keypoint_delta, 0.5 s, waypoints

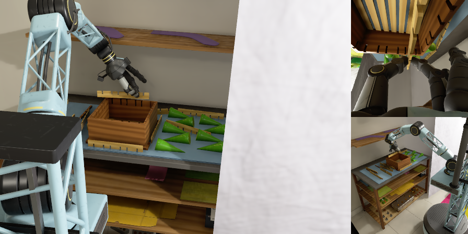R -154 589 1487, 59 81 4, 2 -7 100, 0, tips 0 -13 175, 30 99 175, 0 9 177, -30 99 175. Base. Camera 781, 2 43 90, 100 -4 0

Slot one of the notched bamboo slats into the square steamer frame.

R515524495506497489509495498t500512495i500500500m500482491r500500500
